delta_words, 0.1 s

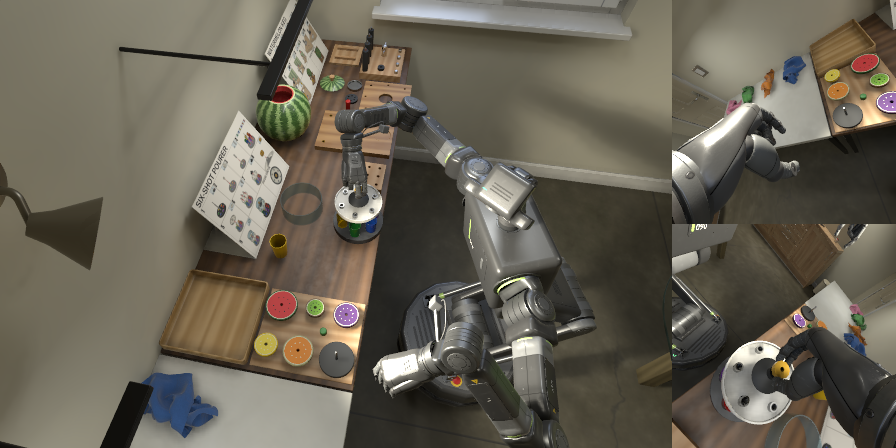R 41 1119 877, 0 100 -1, 12 -1 -99, 22, tips 15 27 124, 24 65 125, 6 65 125, -10 43 56, -22 42 51. L 100 995 261, 0 100 0, 99 0 12, 33, tips 15 -13 125, 15 -80 126, 6 -43 74, -10 -41 66, -22 -39 59. Base. Camera 1314, -2 83 55, 100 3 0

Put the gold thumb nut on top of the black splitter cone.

R down 5 close 15t501513497i499492498m500494498r500500500l501500500 L right 0 tipaway 0 open 1t500500500i500501500m500500500r500500499l500500500 B500500500
